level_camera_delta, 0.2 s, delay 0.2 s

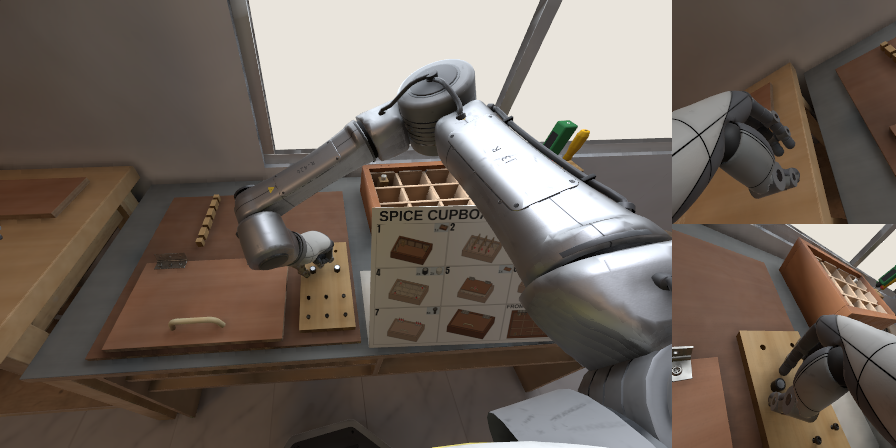R -56 538 372, 0 100 0, 64 0 77, 14, tips 15 30 134, 16 72 135, 7 47 80, -11 44 71. L -630 363 298, 0 100 0, 31 0 -95, 24, tips 15 -30 134, 26 -70 135, 6 -70 136, -11 -44 71. Base. Head -13 46. Camera 584, 0 72 69, 100 0 0

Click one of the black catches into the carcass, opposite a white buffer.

R500502500500500500495t501504500i500495500m500500500r500500500 L500500500500500500499t500500500r500500500 B500500500
